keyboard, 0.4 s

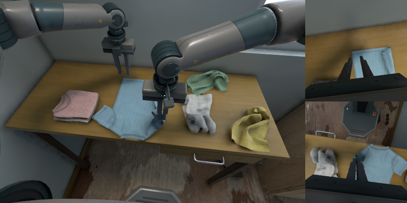R 36 486 298, 0 100 0, -99 0 11, 5. L -141 499 562, 0 100 0, 99 0 -11, 31. Base. Head 7 53. Camera 1414, 0 80 60, 100 0 0

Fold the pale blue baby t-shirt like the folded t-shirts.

R> d8 f17 s1 e2 l2
